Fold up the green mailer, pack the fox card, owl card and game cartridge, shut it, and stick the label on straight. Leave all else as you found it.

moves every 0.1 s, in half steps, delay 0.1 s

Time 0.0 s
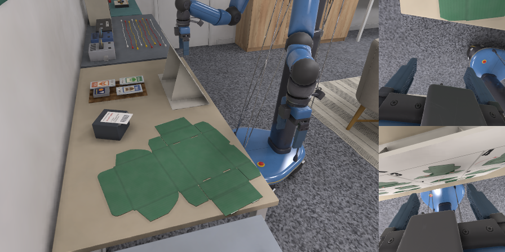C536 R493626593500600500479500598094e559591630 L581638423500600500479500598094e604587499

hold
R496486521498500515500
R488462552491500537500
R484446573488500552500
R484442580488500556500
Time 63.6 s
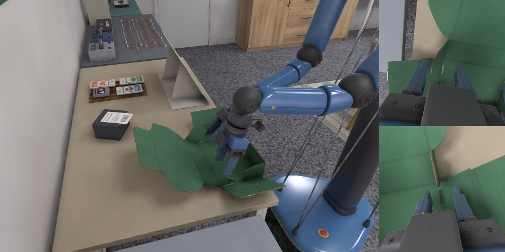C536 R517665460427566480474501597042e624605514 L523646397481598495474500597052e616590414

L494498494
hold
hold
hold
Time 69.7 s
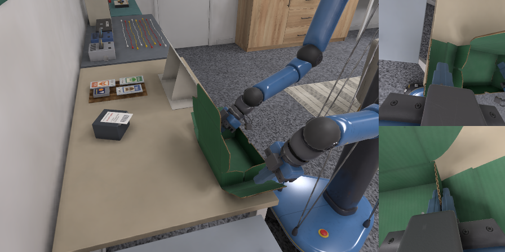C536 R518666460428566479472501596006e623604514 L547643377459588524476464590000e638600404

L497502482
hold
hold
hold
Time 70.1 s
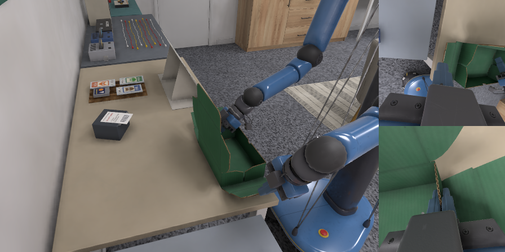C536 R518666460428566479472501596006e623604514 L548643370467588534475457587000e631595396

hold
L490506496
L488508497
L488508497
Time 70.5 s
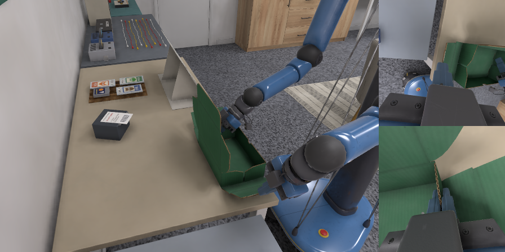C536 R518666460428566479472501596006e623604514 L548643370467588534475457587000e631595396

hold
hold
hold
L494530498
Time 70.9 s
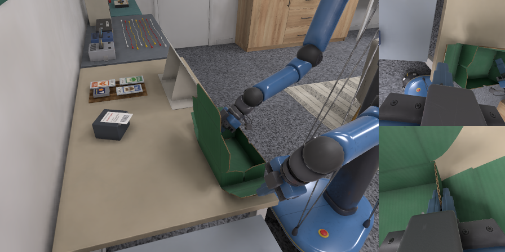C536 R518666460428566479472501596006e623604514 L547643369467588534475458587000e630595395

L495558497
L497568498
L496564500
L492556505
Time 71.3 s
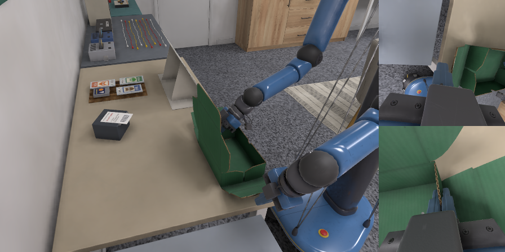C536 R518666460428566479472501596006e623604514 L547654369467588534475457587000e630594395

L491544511499498502500
L488516519497496505500
L489486524495494508500
L487470525494494510500
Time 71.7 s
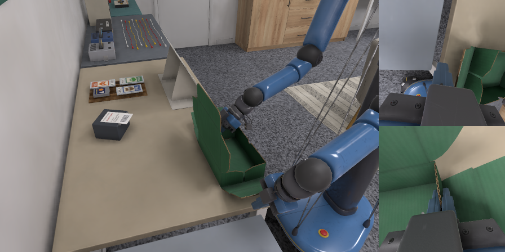C536 R518666460428566479472501596006e623604514 L546660373464588532475458587000e631595397

L486470529494494513500
L480466539489492517500
L478464553484490518500
L477468566481490519500
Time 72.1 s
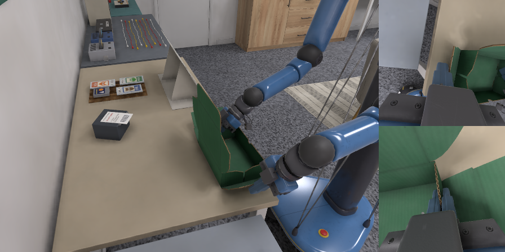C536 R518666460428566479472501596006e623604514 L543651380452585522474462589000e639601405

L475476572479492518500
L475486577478494517500
L475498577475496513540
L478510560478498505540
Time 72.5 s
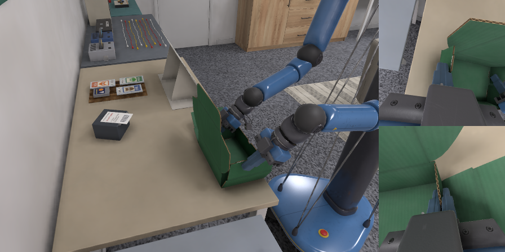C536 R518666460428566479472501596006e623604514 L540643395440580505473474593000e649605415

L479504536481500500540
L485508524484500495540
L487514520484500492540
L488522519484502492540
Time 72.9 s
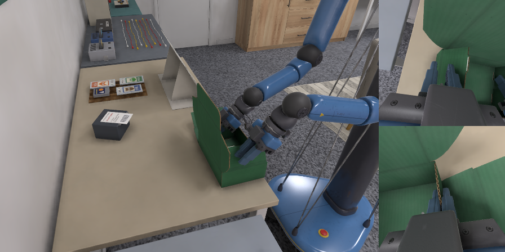C536 R518666460428566478472501596006e623604514 L537644403440580492472489595026e650606419

L489530514485502493537
L491538511490500496500
L491544506495500497500
L493546503
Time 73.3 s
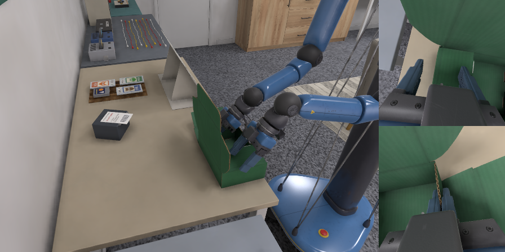C536 R518666460428566479472501596006e623604514 L536650406443580484472499596070e649605421

L494544501499500497488
L496546500497500498500
L497552498493500496500
L497550493490500494500
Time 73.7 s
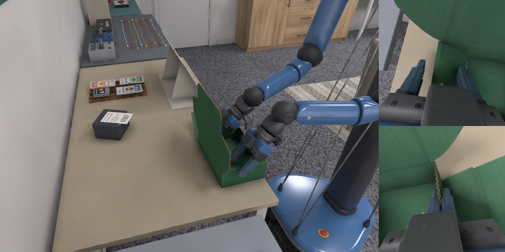C536 R518667460428566479472501596007e623604514 L536658406443580483472501596059e648605421

L499546490490500494500
R499536513 L500544488492500495500
L499538487492500495500
L496524491
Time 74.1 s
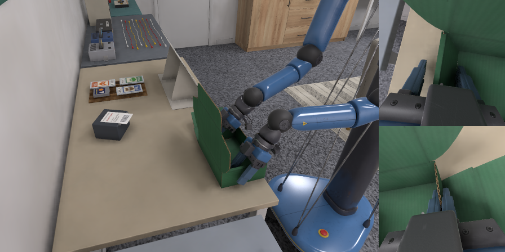C536 R518667460428566479472501596006e623604514 L537666405445580477472508596059e647605421

L496512495497500498460
L496508495498500499460
L497506493500500500460
L497506493500500500460
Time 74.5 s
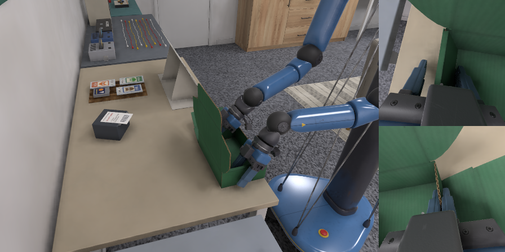C536 R518667460428566479473501596006e623604514 L537668404446580476472510596050e646605421

L496506495500500500460
L496508495500500500472
L494508498
hold
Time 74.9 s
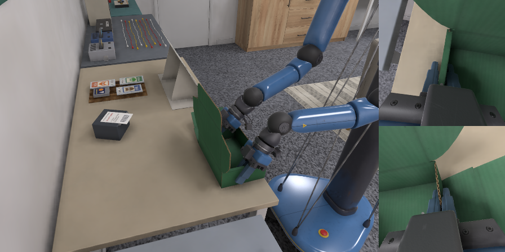C536 R518667460428567479472501596006e623604514 L537667403446581476472509596016e646605421

R499536513
hold
hold
L494508498502500501500
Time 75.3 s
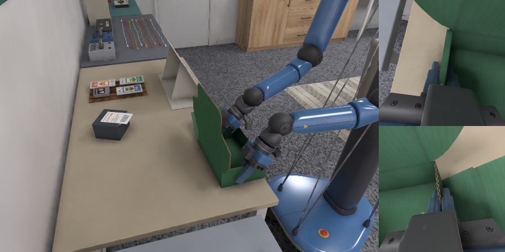C536 R518667460428567479472501596006e623604514 L537667403445581478473508596015e647605421

L494508498510500504500
L495508497512498503500
L495508492511498502500
L495512492504500500500
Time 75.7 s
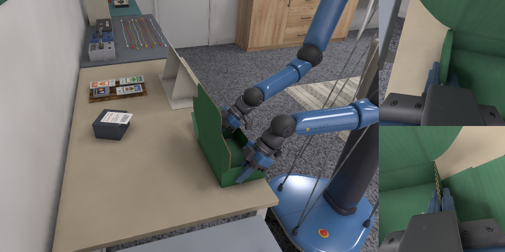C536 R518667460428567479473501596007e623604514 L537667404444581484472499596012e647605420

R499534513 L495520492498502499497
R497520505501502503500 L495526492
R495508497500498500510 L496532491500500500497
R494504494499498502507 L496538491
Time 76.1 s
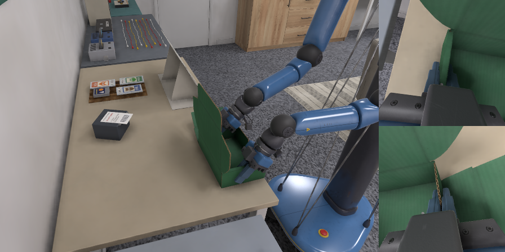C536 R518667460429568480473500596007e623604513 L537668404444581484473500596013e647605420

L496540491
L496544491
L496548491500500500496
R495510497499500502500 L496548491500500500505
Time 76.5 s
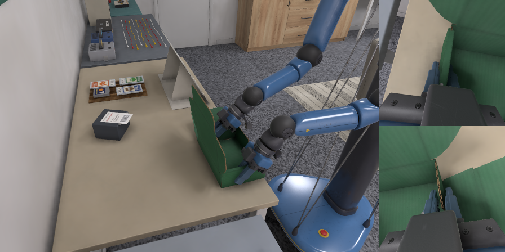C536 R518666459429567479472501596013e623604513 L537669404444581484472500596014e647605420

hold
R493510496
hold
hold
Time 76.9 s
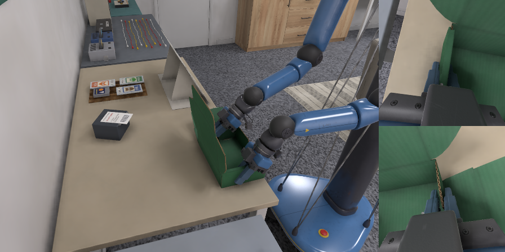C536 R518666459429567478472501596014e623604513 L537669404445582484472500596013e646605420

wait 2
L494526491499500502500
L493512493500500500510
L492508495500500500504
hold
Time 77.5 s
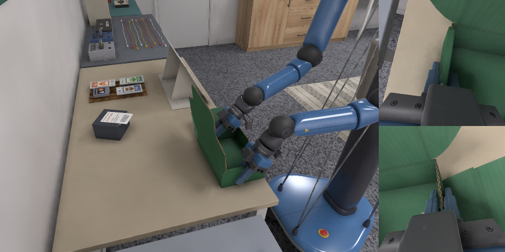C536 R518666459429567479472501596014e623605514 L537669404446583485472500596013e646605420

L497508498
hold
hold
hold
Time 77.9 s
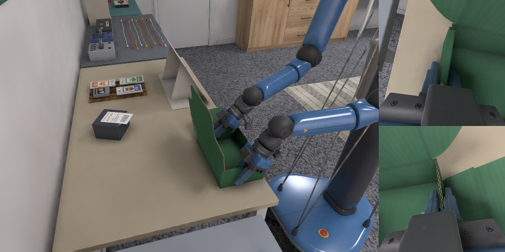C536 R518666459429567479472501596014e623604513 L536669403446583485473500596018e646605420

L498516499
L498524499
L499530497
L499536497
L499542497
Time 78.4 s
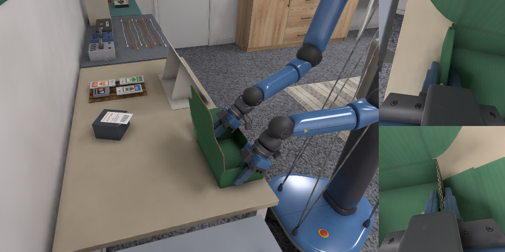C536 R518666459429567479472501596014e623604513 L536669403446583485473499596018e645604420

L499546497
hold
hold
L498544496
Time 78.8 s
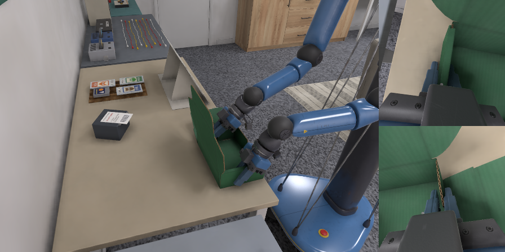C536 R518666459429567479472501596014e623604513 L536670404447584486473499596018e644604420

L498544496496498507500
hold
hold
R496510500500500500486
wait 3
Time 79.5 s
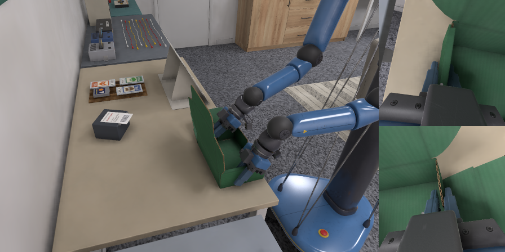C536 R518666459429567479472501596013e623604513 L537670404448584487473499596017e644604419

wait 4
R496514500
R496518500
R496524500
R494530501
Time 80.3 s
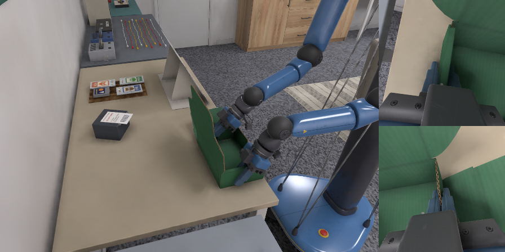C536 R518666459429567479472501596006e623604513 L537670404448584487473499596017e644604419

R494534501 L496534495497498505500
L493518496499498502500
L492510495499500502525
L489508495
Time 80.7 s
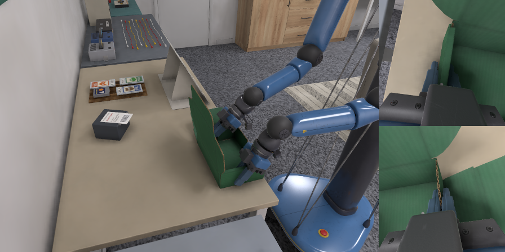C536 R518666459429567478472501596007e623604513 L537670404450585487473499596017e643604419

hold
hold
hold
hold
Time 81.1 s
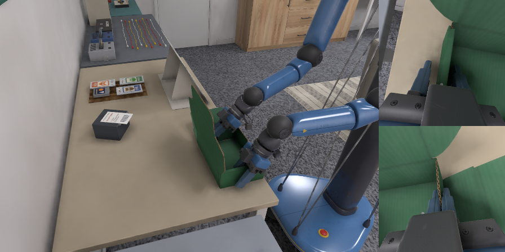C536 R518666459429567478472501596006e623604513 L537669404448585487474499596042e644604419

hold
hold
L490508496493500503500
L488500500481500504500
L487496501478500505500
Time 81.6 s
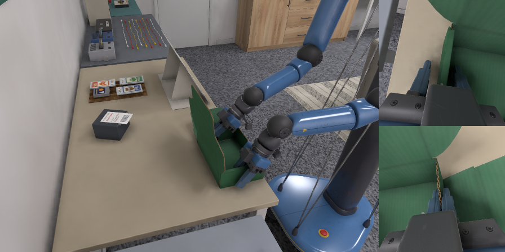C536 R518666459429567478471501596006e623604513 L536668403447583483473503596042e644604420

L489502502486500503500
L491504499496500502460
L494508494500500500460
L495508492500500500460
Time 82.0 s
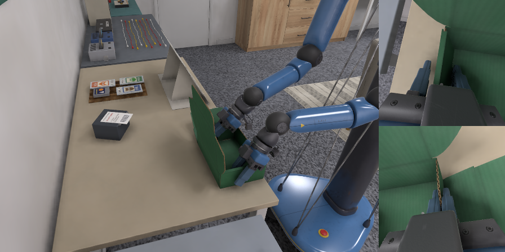C536 R518666459429567478472501596007e623604513 L535667404445580477474510596042e645604421

L495508492500500500464
L495508497
L494510501498500499500
hold
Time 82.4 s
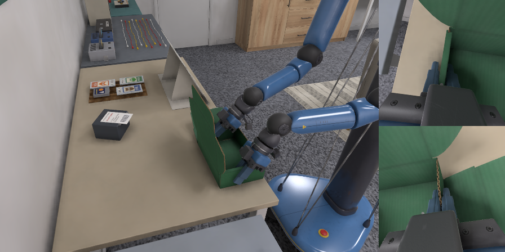C536 R518666459429567478471501596007e623604514 L536667403445581478474508596015e645604421

hold
hold
hold
L494510501503500499500
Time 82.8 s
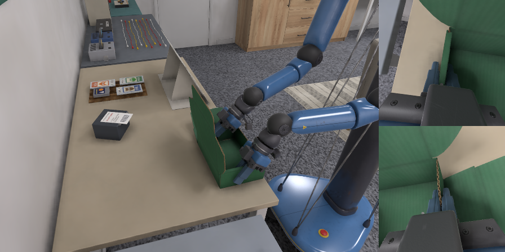C536 R518666459429567478471501596007e623604514 L536667403445581479474508596014e645604421

L493508503509500501500
L493508503512498503500
L494508501512498503500
L493514500506500502500
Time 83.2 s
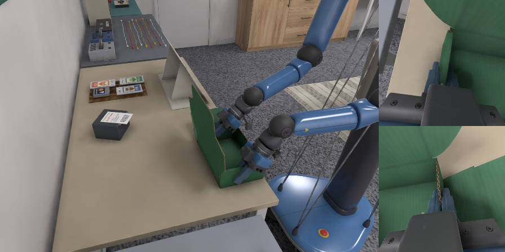C536 R518666459429567478472501596007e623604514 L536667403443581484473500596012e646605420

R493530503 L494520498500502500506
R494518498 L494526498
R495508497500498500510 L494532498500500500500
R496504495500498500507 L494538498
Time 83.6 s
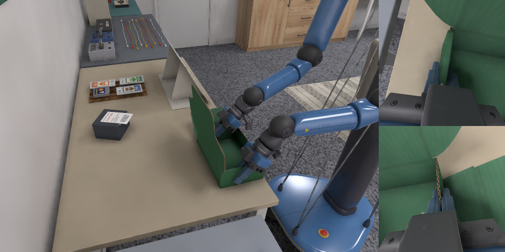C536 R518666459429567478472501596007e623604513 L536668403443581484473500596014e646605420

L497540498
R494504494 L497544498
L497548498
R493508496500500500500 L497548498
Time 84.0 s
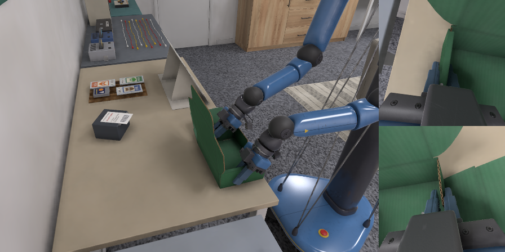C536 R519666458429567478471501596013e623604513 L536668403444581484473500596014e645604420

R492508497
hold
L495546497
hold
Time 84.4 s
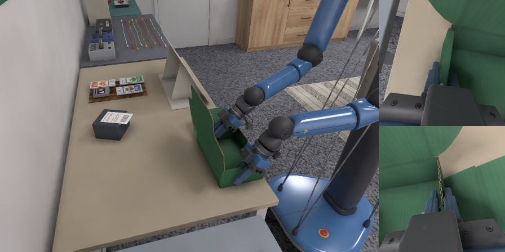C536 R519666458429567478471501596013e623604513 L536669403444582485473500596013e645604420

hold
L493528496500500500500
L492512495500500500510
L492508495501500503504
hold
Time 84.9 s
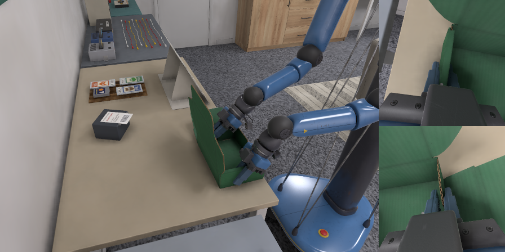C536 R518666458429567478471501596013e623604514 L536669403446583485473500596013e645604420

L497508498
hold
hold
hold
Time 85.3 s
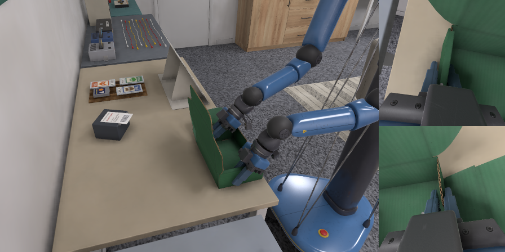C536 R518666458430568478471501596013e623604513 L535668403445582486473499596018e645604420

L499518497
L499524497
L500530496
L500536496
L500542496
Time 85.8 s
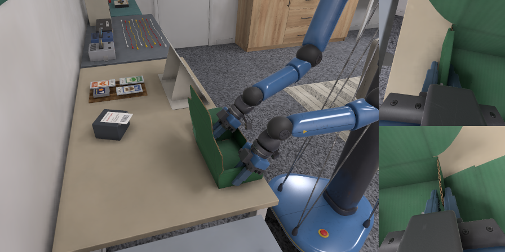C536 R518666458430567478471501596013e623604513 L535669403445582486473499596018e644604420

L500546496
L499546494
L499546494
hold
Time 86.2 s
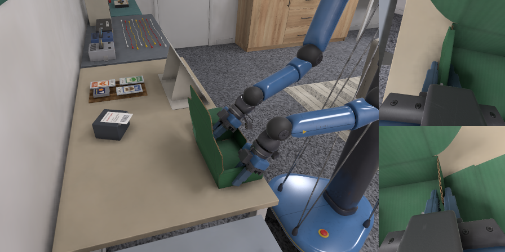C536 R519666458429567478471501596013e623604513 L535669403446583486473499596018e643604419

hold
R493508496500500500486
hold
hold
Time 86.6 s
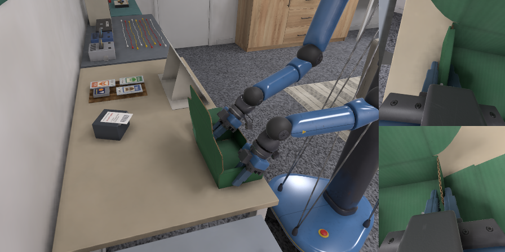C536 R519666458429567478471501596013e623604513 L535669403447583487473499596017e643604419

R492508497
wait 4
R493512496
R493516496
R493522496
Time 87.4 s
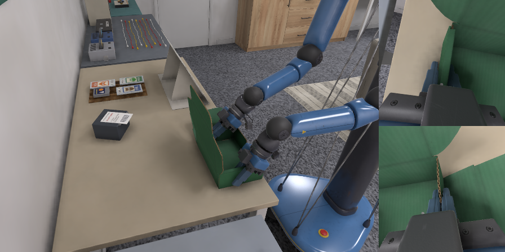C536 R518666459429567478471501596006e623604513 L535669403447584487473499596017e643604419

R492528497
R492532497 L496534495497500505500
L493518496499500502500
L492510495499500502525
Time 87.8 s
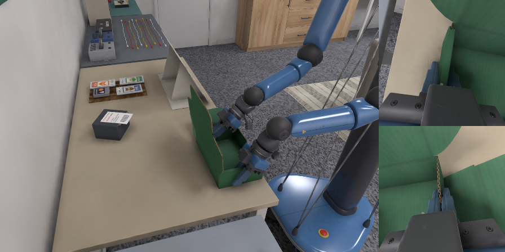C536 R519666458429567478471501596006e622604513 L535669403447584487474499596017e642603419

L490508494
hold
hold
L492512497501500503500
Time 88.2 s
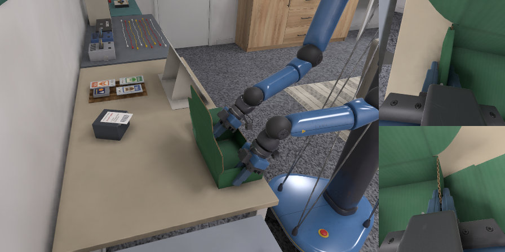C536 R518666458429567478471501596006e623604513 L535669403447584487474499596021e642604419

hold
hold
hold
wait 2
L492510497493500500500
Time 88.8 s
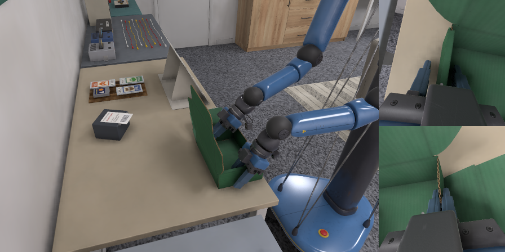C536 R518666458429567478471501596006e623604513 L535669403447583487473498596042e643604419

L492502502480500502500
L491498506477500502500
hold
L492506497496500502460
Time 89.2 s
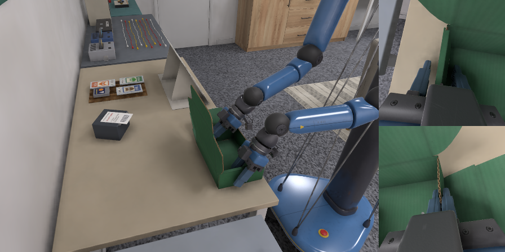C536 R518666458429567478471501596007e623604513 L535668404446581478474509596042e643604421

L494506491499500502460
L495508490500500500460
L495508492
L494508494500500500467
